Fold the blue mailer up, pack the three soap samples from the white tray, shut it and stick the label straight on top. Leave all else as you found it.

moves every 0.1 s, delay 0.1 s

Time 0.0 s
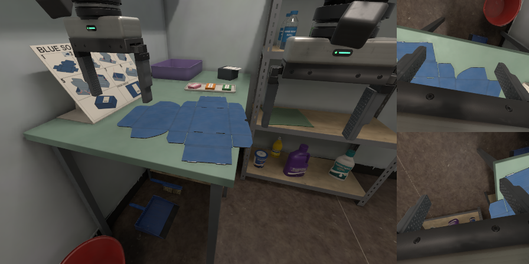C532 R543538307500600500405500531110e594496258 L462532328500600500405500531110e405494288 E518532

hold
R500498500 L500498500
R500494500e500494500 L500494500e500494500
R500487500e500487500 L500487500e500487500
R500481500e500481500 L500482500e500481500
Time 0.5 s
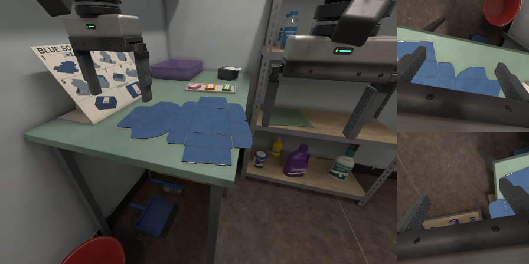C532 R543538307500600500405500531110e594497258 L462532328500600500405500531110e405495288 E518532

R500477500e499479500 L500477500e501479500
R500476500e499478500 L500475500e501479500
R500477500e499479500 L500476500e501479500
R500479500e500480500 L500479500e500479500
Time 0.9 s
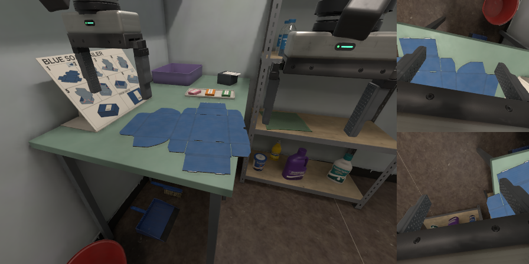C532 R543536307500600500405500531110e594497257 L462530328500600500405500531110e405495288 E518532

R500479500e500480500 L500480500e500479500
R500480500e500479500 L500480500e500479500
R500479500e500479500 L500479500e500479500
R500479500e500479500 L500479500e500479500
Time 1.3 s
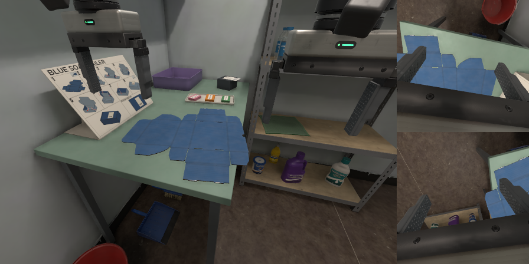C532 R543536307500600500405500531110e594496257 L462530328500600500405500531110e405494288 E518532

R500480500e500479500 L500480500e500480500
R500481500e500480500 L500481500e500480500
R500481500e501481500 L500481500e500480500
R500481500e501480500 L500481500e500480500
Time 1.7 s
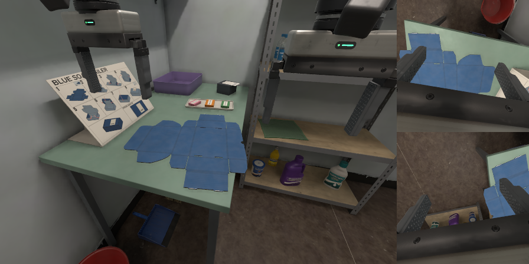C532 R543536307500600500405500531110e594496257 L462530328500600500405500531110e405494288 E518532

R500480500e500479500 L500479500e500480500
R500479500e500480500 L500479500e500480500
R500482500e501481500 L500482500e499481500
R500488500e502483501 L500488500e498483500
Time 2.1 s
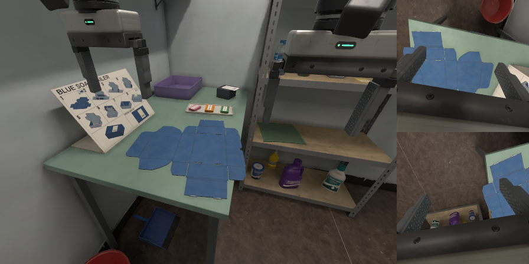C532 R543537307500600500405500531110e594496258 L462530328500600500405500531110e405494288 E518532

Re502491500
R500499500
hold
hold
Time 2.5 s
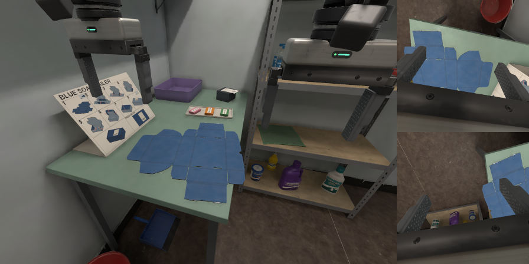C532 R543538307500600500405500531110e594496258 L462532328500600500405500531110e405494288 E518532

hold
L500499500
B501500497
B503500490
B505500481
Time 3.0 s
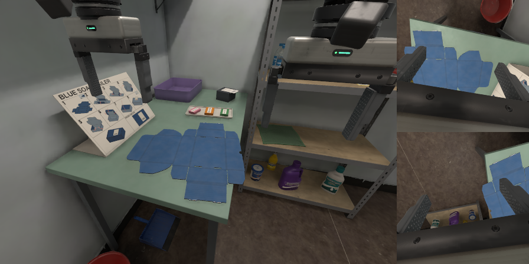C532 R543538307500600500405500531110e595496257 L462532328500600500405500531110e405494289 E518532

B507500472
R501500500 L501500500 B509500464
B511499457
R501500500 B513499450
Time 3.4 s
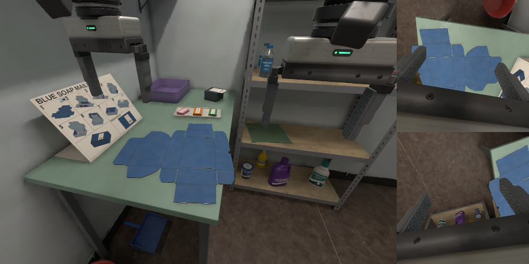C532 R543538307500600500405500531110e595496256 L462532328500600500405500531110e406494290 E518532

L501500501 B514499443
R501500500 L501500501 B516499437
B517499432
B518499427
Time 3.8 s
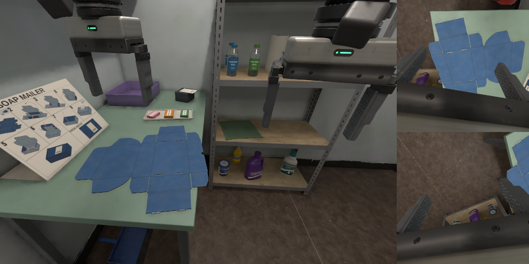C532 R543538307500600500405500531110e594496257 L462532328500600500405500531110e405494288 E518532

B519499423
B520499421
L501500500 B521498419
B521498418
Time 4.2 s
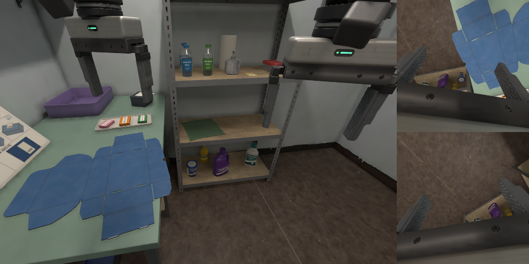C532 R543538307500600500405500531110e596496255 L462532328500600500405500531110e408494292 E518532

B521498417
B521499418
B520499420
B519499423
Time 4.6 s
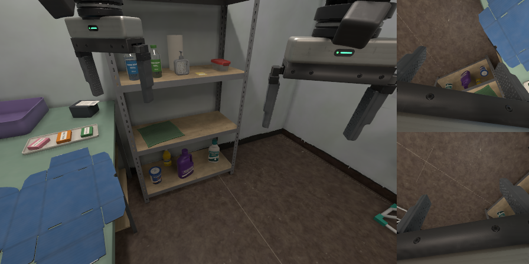C532 R543538307500600500405500531110e596496255 L462532328500600500405500531110e408494292 E518532

B518498427
B518499431
B517499436
L499500500 B515499442
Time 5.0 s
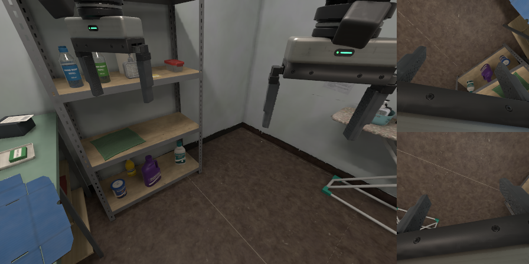C532 R543538307500600500405500531110e596496256 L462532328500600500405500531110e407494291 E518532

B513499448
B511500455
B509500463
L499500500 B507500471
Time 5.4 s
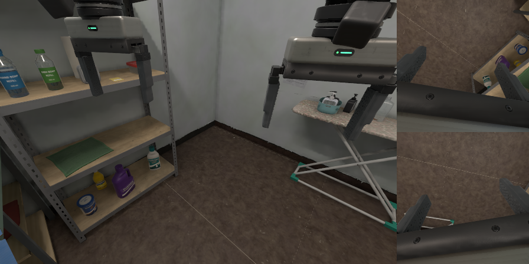C532 R543538307500600500405500531110e595496257 L462532328499600500405500531110e406494290 E518532

R499500500 B505500479
L499500499 B503500488
L498500499
B503500505
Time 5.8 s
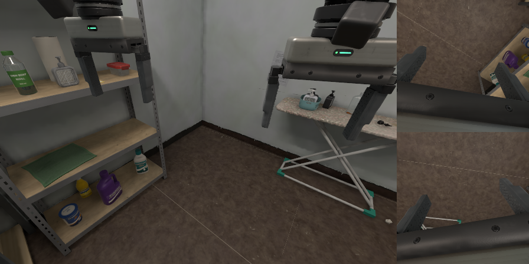C532 R543538307500600500405500531110e594496257 L462532328500600500405500531110e404494288 E518532

B508500514
R500500501 B513500523
R499500502 B518500531
B522501539
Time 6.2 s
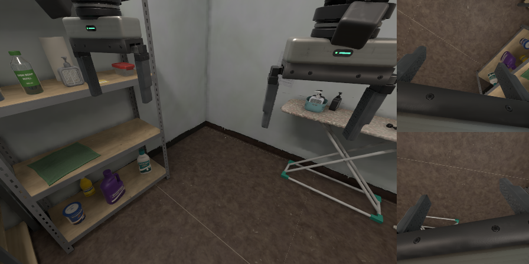C532 R543538307500600500405500531110e594496258 L462532328500600500405500531110e404494288 E518532

L499500500 B526501547
B529502554
B533502561
B536502566
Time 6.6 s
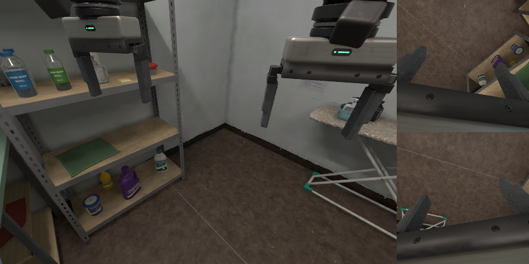C532 R543538307500600500405500531110e594496258 L461532328500600500405500531110e404495288 E518532

B538502571
B540503575
R499500500 L499500500 B543503578
B544503581
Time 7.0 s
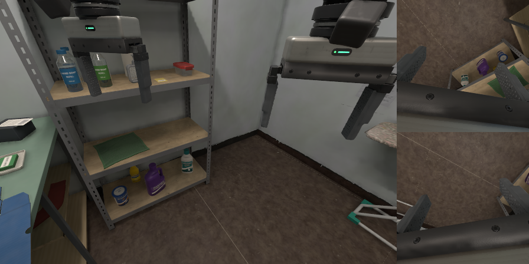C532 R543538307500600500405500531110e594496258 L461532328500600500405500531110e404495288 E518532

B544504582
B544504582
B544503581
B544503580
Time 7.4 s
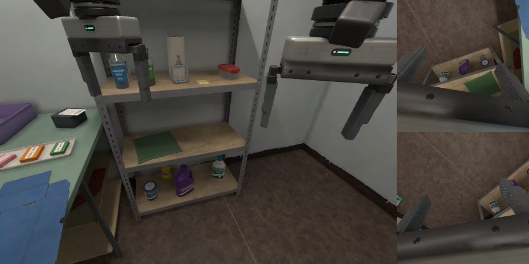C532 R543538307500600500405500531110e593496263 L461532328500600500405500531110e403495287 E518532

B542503578
B540503574
B538502569
B535502564
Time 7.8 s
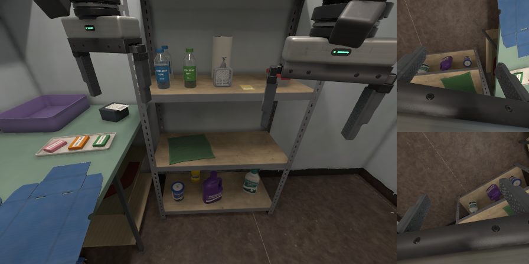C532 R543538307500600500405500531110e594496258 L461532328500600500405500531110e404495288 E518532

B532502559
B528502552
B524501545
B520500537
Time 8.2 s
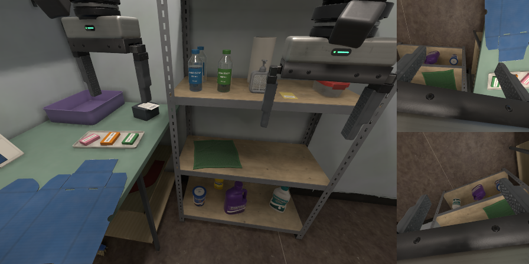C532 R543538307500600500405500531110e594496260 L461532328500600500405500531110e404495287 E518532

R501500499 B516500529
L501500500 B511500520
B506500512
L501499499
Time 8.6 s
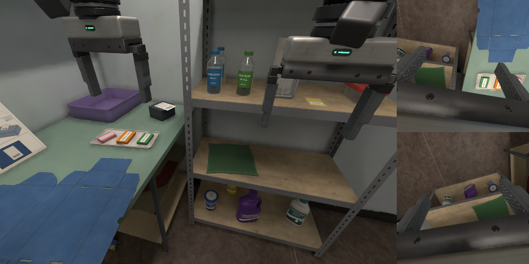C532 R543538307500600500405500531110e594496258 L462532328500600500405500531110e404495288 E518532

L501499499
hold
hold
hold
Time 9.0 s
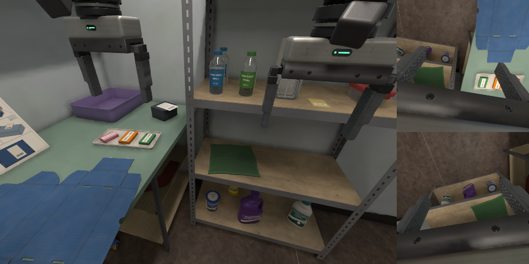C532 R543538307500600500405500531110e594496258 L462532328500600500405500531110e405494288 E518532

B503500505
B509500516
B517500530
R499501502 L499501501 B524501542
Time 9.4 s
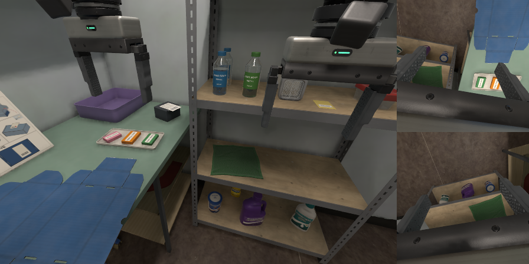C532 R543538307500600500405500531110e594496255 L462532328500600500405500531110e405494289 E518532

B530502553
R499500501 B535502562
L499500501 B539502569
B542503573
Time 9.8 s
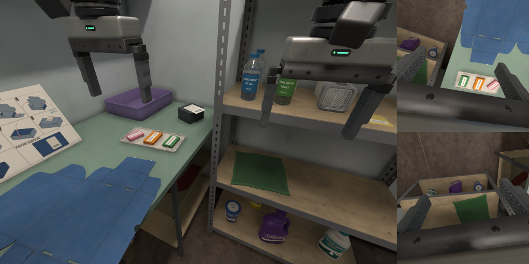C532 R543538307500600500405500531110e594496258 L461532328500600500405500531110e404495288 E518532

B543503575
B542503574
B539503571
B536502565
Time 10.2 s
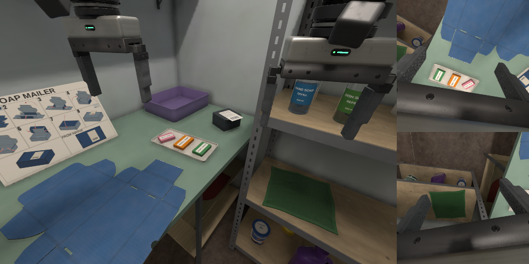C532 R543538307500600500405500531110e594496253 L461532328500600500405500531110e405495288 E518532

B532502557
B526501547
B519501535
B512500522
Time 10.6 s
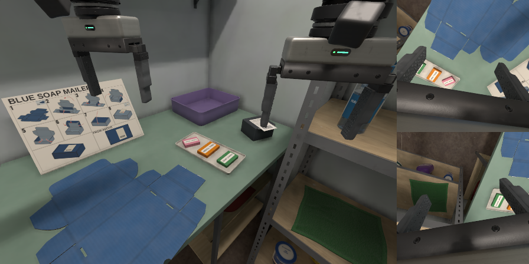C532 R543538307500600500405500531110e594496256 L461532328500600500405500531110e405495288 E518532

L501499499 B505500509
R501500499 B501500507
B499500514
B500500526
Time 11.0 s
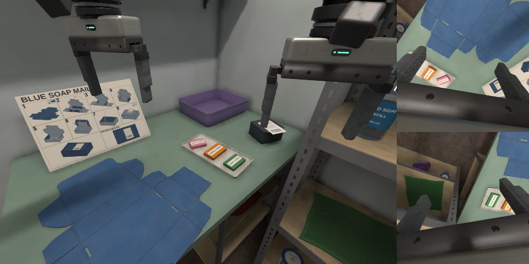C532 R543538307500600500405500531110e594496257 L462532328500600500405500531110e405494289 E518532

B500500536
B501500546
R499500500 B500500555
L499500499 B500500563
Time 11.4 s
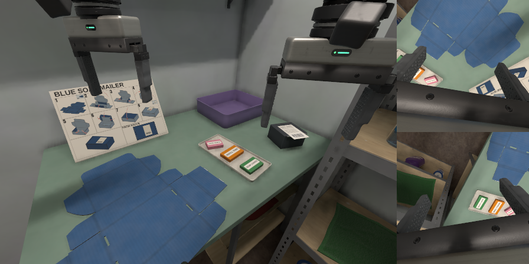C532 R543538307500600500405500531110e595496255 L462532328500600500405500531110e406494290 E518532

B500500569
L499500500 B500500573
B500500577
B500500579
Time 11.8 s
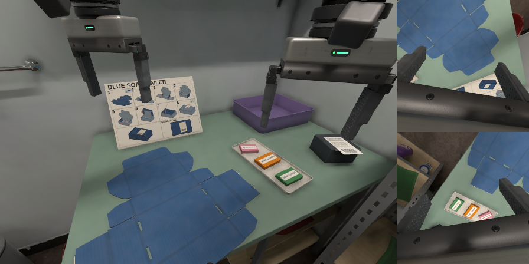C532 R543538307500600500405500531110e594496258 L461532328500600500405500531110e404495288 E518532

B500500580
B500500579
B500500576
B500500572
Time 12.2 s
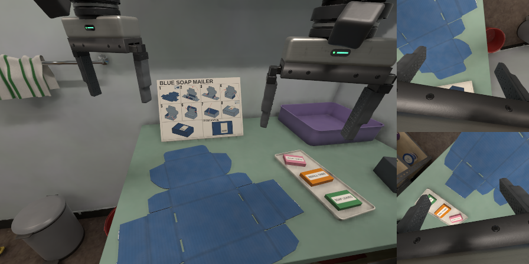C532 R543538307500600500405500531110e594496258 L461532328500600500405500531110e404495288 E518532

B500500566
B500500560
B500500552
B500500543
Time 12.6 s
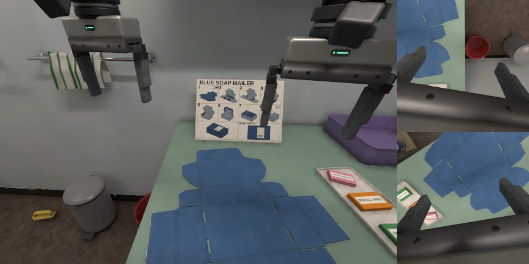C532 R543538307500600500405500531110e595496256 L461532328500600500405500531110e405495289 E518532

L501500500 B500500533
B500500523
R501500500 B500500512
L501500500
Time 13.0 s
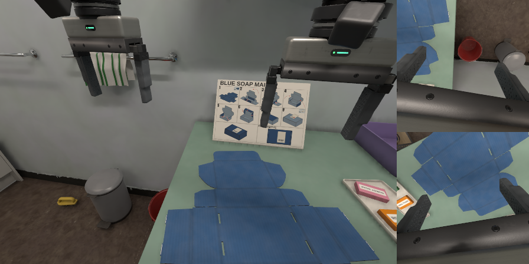C532 R543538307500600500405500531110e594496258 L462532328500600500405500531110e404495288 E518532

hold
hold
hold
hold
E492503
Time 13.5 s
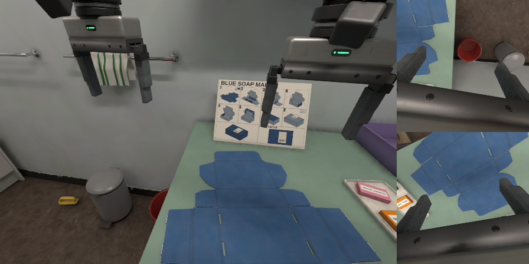C532 R543538307500600500405500531110e594496258 L462532328500600500405500531110e405495288 E518532

E468512
E434524
E403536
E387542
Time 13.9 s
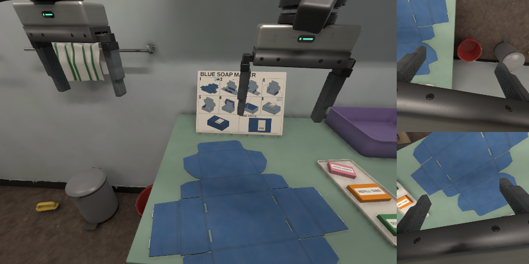C538 R518536316500600500400500503110e581494284 L435530314500600500400500503110e391492259 E502538

E389541
E411533
E446520
hold
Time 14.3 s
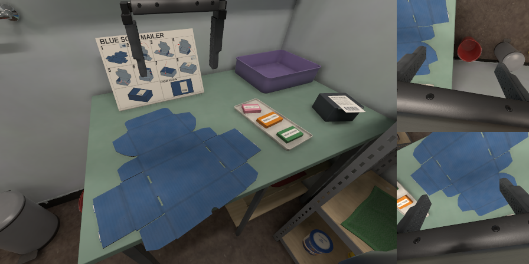C545 R487533318500600500405500469110e557491309 L409527288500600500405500469110e387489221 E482545

hold
hold
hold
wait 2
R507520517500497500482 L507522508500497500482e494510509
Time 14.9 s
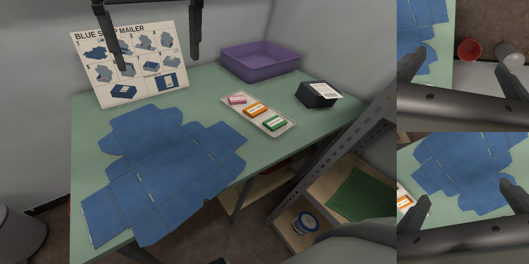C546 R484533318500600500406500466110e555491311 L407526285500600500406500466110e387489218 E480546

R514540534500494500463 L514544516500494500463
R517550542500493500500 L517554520500493500500
R517548541500493500481 L517552519500493500475
R517547539500493500500e511525510 L516552518500493500500
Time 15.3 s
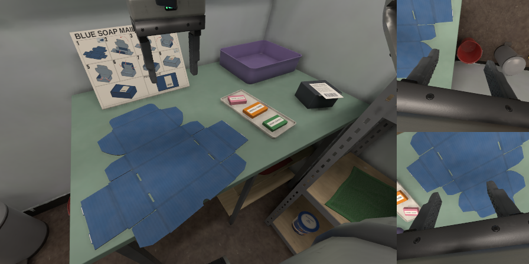C546 R490549331500600500409500458059e561502316 L413544291500600500409500459059e385494226 E480546

R517547540500493500481 L516553519500492500481e499514528
R517547541501493500500 L517553519501492500500e500516529
R516547540501493500482 L517552519501493499482e504514530
R517547539501493500500 L516552519501493499500e508513532
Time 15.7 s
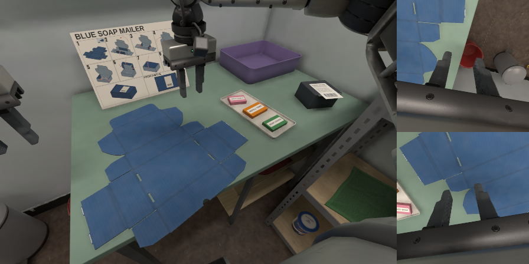C546 R497570349500600500414500449022e563513320 L420567299500600500414499449022e386500239 E480546

R517548540500493500482 L516552519501493500482e509517533
R517548540500493500500 L516552519501493500500e507527533
R515544537501493500500 L515549518500493500500
R509527523 L509530511
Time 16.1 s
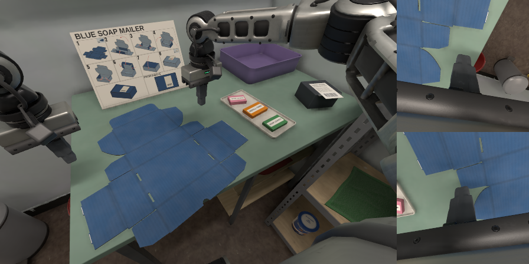C546 R506592368500600499421500439000e561525323 L428592308500600499421500439000e390510254 E480546

R503508508 L503510504
L500500500
R499498500
R499504500 L500503501
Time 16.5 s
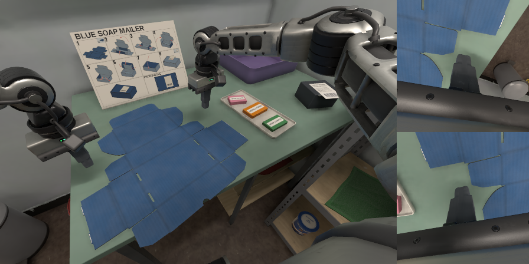C546 R507595370500600500421500438000e560527323 L429595309500600500421500438000e390511256 E480546

R499520501 L500519501
R500537501 L500537501
R500542502 L500542501e499527509
R500537501 L500537501e499527507
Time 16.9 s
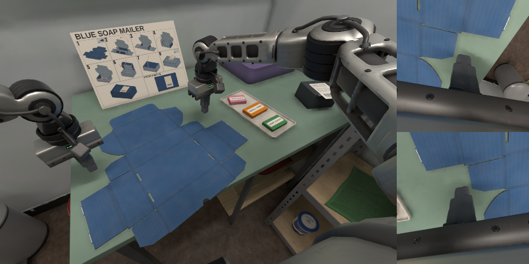C546 R507605370500600500421500438000e558533324 L429605309500600499421500438000e391518259 E480546

R500528500 L500528500e500519505
R500520500 L500520500
R500510500 L500511501
R500505499 L500505500
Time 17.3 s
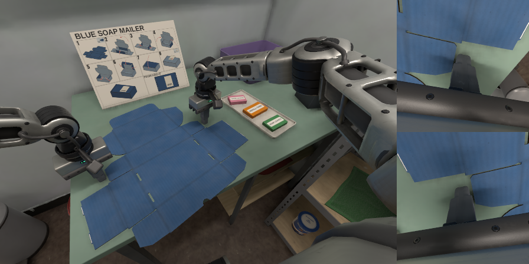C546 R506616371500600501421500439000e556538324 L429616310500600500421500438000e391524261 E480546

hold
hold
R499502497 L502502501
R497500495 L504500501
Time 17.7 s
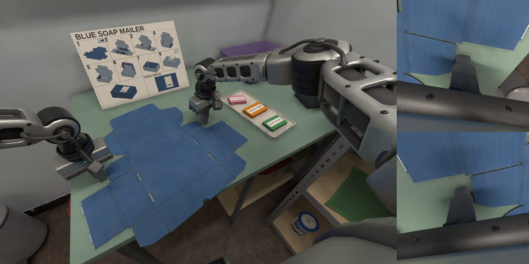C546 R506615370500600501421501438000e556537324 L429615310500600499421499438000e391524261 E480546

R496499494 L505499502
L504499502
R499497499 L502497501
R498494499 L502494501
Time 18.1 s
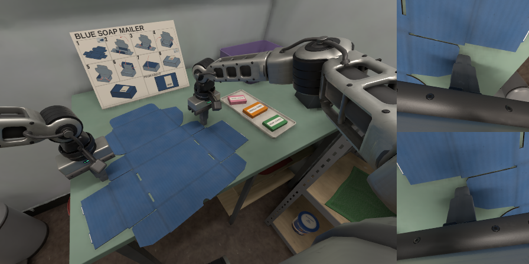C546 R506615369501600501421501439000e557537324 L431615310500600499421499438000e392524262 E480546

R497488498 L503488502
R495483497 L504483503
R493480495 L506479505
R492481494 L507480506
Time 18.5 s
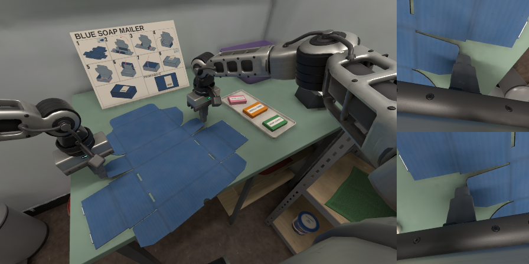C546 R505609369501600501421501439000e557533324 L432609311499600499422499438000e392521261 E480546

R499493499 L500493500
R507507506 L492507494
R508520506 L492520494
R503524502 L497524498
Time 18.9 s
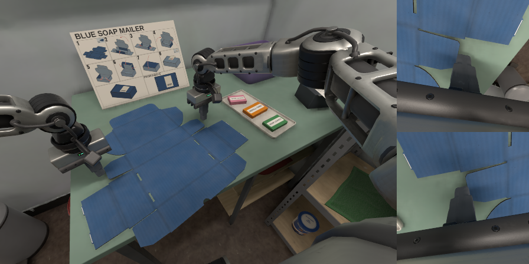C546 R506610370500600500421500439000e558535324 L430611310500600500421500438000e391522260 E480546

R499516499 L502516501
R497502498 L504503503
R494489495 L505488505
R492480494 L507479506
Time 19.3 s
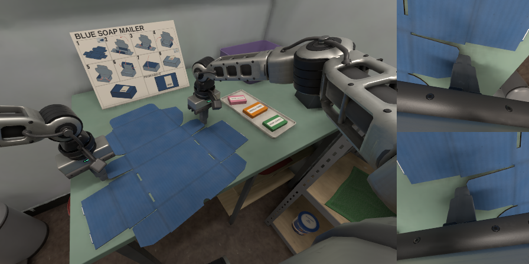C546 R505613369501600501421501438000e557536324 L431613310500600499422499438000e392523261 E480546

R488478491 L512477509
R485480488499499501500 L515479511501500499500e509489507
R482485486498499502500 L518484514502500498500e509491507
R481491485496500505500e497494500 L519490515504500496500e507496506
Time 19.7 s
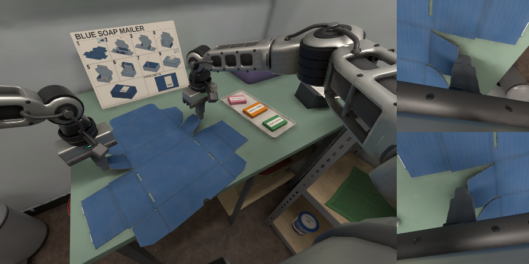C546 R500603365500600500422500438000e557531324 L436604315500600500422500438000e394519264 E480546

R480498484492500509500 L519498515507500491500
R482501486491500511500 L517501515509500488500
R479503483494500508500 L520503516507500492500
R476506481 L525505519503500497500
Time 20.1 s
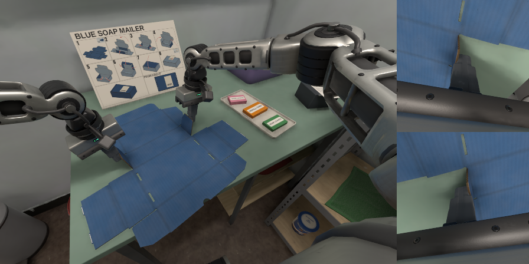C546 R490603357487599490423483439000e557533324 L446604322513599511423517439000e395521264 E480546

R476514481499500501500 L525513519
R480520484 L520520517
R487521489 L513522511
R492519494 L508519506
